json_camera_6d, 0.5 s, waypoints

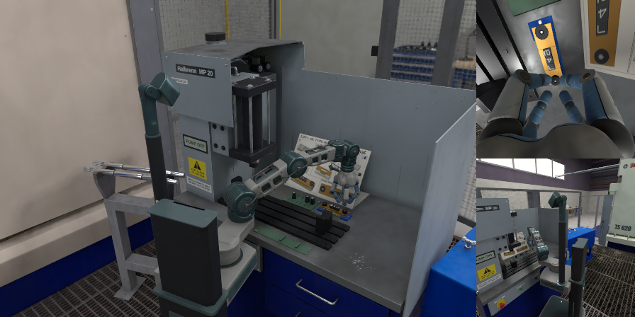R 503 196 1814, 4 91 41, 98 4 -18, 29, tips 0 -24 157, 24 0 157, 0 24 158, -23 0 157. Base. Camera 1034, -4 -91 -42
{"arm": {"position": [0.503, 0.196, 1.814], "rotation": [0.185, -0.414, 0.891, 0.982, 0.044, -0.183], "gripper": 0.029, "thumb": [0.000, -0.024, 0.157], "index": [0.024, 0.000, 0.157], "middle": [0.000, 0.024, 0.158], "ring": [-0.023, 0.000, 0.157]}, "base": [0.000, 0.000, 0.000]}

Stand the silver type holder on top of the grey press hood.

{"arm": {"position": [0.496, 0.193, 1.826], "rotation": [-0.596, -0.311, 0.740, 0.802, -0.274, 0.530], "gripper": 0.028, "thumb": [0.000, -0.023, 0.157], "index": [0.024, 0.000, 0.157], "middle": [0.000, 0.023, 0.158], "ring": [-0.023, 0.000, 0.157]}, "base": [0.000, 0.000, 0.000]}
